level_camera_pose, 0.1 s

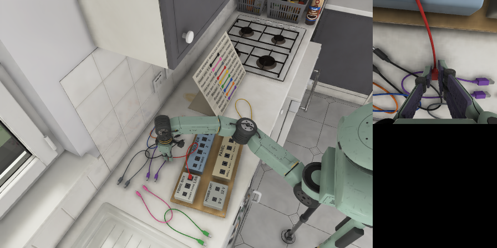R -153 1167 715, 0 100 0, -24 0 -97, 13. Base. Camera 1197, -5 79 61, 100 6 0
R462792429500600500476500403013 B500500500

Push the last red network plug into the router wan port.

R462789429496600500469499405000
